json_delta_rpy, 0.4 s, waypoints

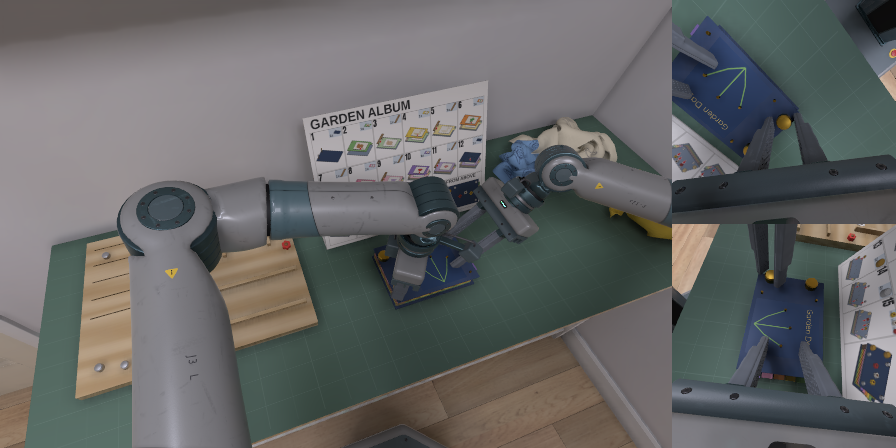R 519 -228 854, 0 60 -80, 100 0 0, 50. L 478 -88 857, 0 0 -100, -82 57 0, 33. Base. Camera 223 143 1522, 54 -19 -82, -32 -95 1

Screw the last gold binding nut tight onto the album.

{"right": {"position": {"x": -0.1, "y": 0.0, "z": -4.7}, "rotation": {"roll": -0.3, "pitch": 0.0, "yaw": -0.1}}, "left": {"position": {"x": 0.1, "y": -0.3, "z": -0.9}, "rotation": {"roll": -0.2, "pitch": 0.2, "yaw": -56.2}, "grip": 0.09}}
